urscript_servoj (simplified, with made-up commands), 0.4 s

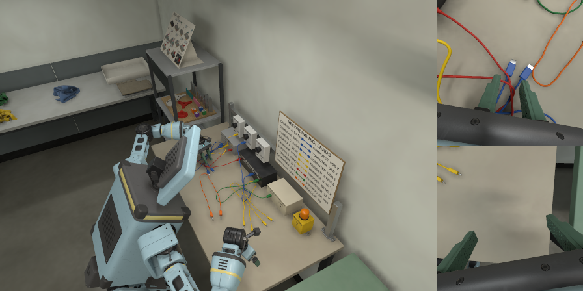R joints 129 92 -71 137 97 -89 31, 385 -372 148, 33 9 -94, 26 -97 0, 110. L joints 136 72 -104 99 117 -68 -53, 527 347 67, 14 -49 -86, -96 -27 0, 31. Torso joints 304. Base. Camera 12 -962 1310, 32 71 -63, 89 -44 -4
right: servoj([2.2531, 1.6046, -1.2462, 2.3866, 1.6970, -1.5572, 0.5428])
right: rq_move(0)
left: servoj([2.3694, 1.2549, -1.8068, 1.7297, 2.0437, -1.1792, -0.9263])
left: rq_move(184)
set_torso([0.304])
set_base([0.000, 0.000, 0.0000])

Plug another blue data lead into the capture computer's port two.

left: servoj([2.3127, 1.2336, -1.7669, 1.6523, 2.1720, -1.2519, -1.1722])
set_base([0.000, 0.000, 0.0004])
